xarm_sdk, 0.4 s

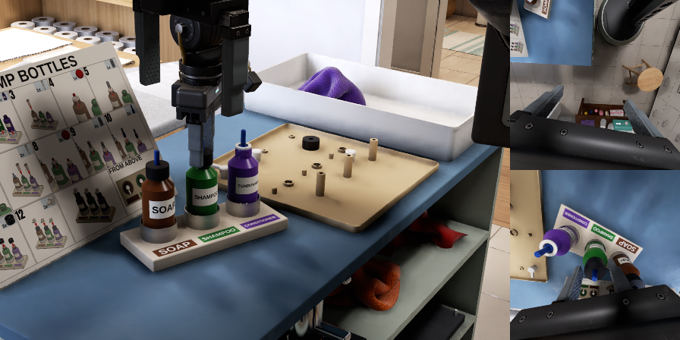R 556 -58 148, 0 0 -100, -10 99 0, 46. L 389 359 405, 0 0 -100, -91 42 0, 110. Base. Camera 80 1046 650, 30 -86 -40, -94 -34 3
right.set_servo_cartesian([555.6, -58.3, 148.3, -179.8, 0.2, -174.0])
right.set_gripper_position(354)
left.set_servo_cartesian([388.9, 359.1, 404.7, -179.8, 0.1, -115.0])
left.set_gripper_position(850)
base.move(0.0, 0.0, 0.0)

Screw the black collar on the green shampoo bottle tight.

right.set_servo_cartesian([556.0, -57.8, 146.7, -179.8, 0.2, -132.2])
left.set_servo_cartesian([388.9, 358.9, 404.6, -179.8, 0.1, -115.0])
